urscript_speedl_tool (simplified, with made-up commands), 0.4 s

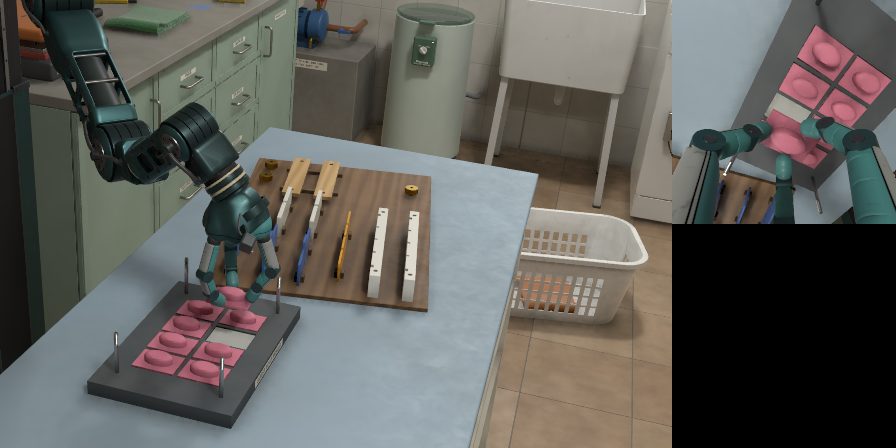R -93 696 1197, 1 100 -1, -96 2 27, 37, tips 0 -24 152, 25 14 153, -25 14 153. Base. Camera 800, 3 44 90, 100 -8 0

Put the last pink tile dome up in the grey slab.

speedl(in_tool([0.000, 0.002, 0.119, 0.00, 0.00, 0.00]), a=5)
rq_move(216)
set_thumb([0.000, 0.000, 0.000])
set_index([0.000, 0.000, 0.000])
set_middle([0.000, 0.000, 0.000])
set_base([0.000, 0.000, 0.002])
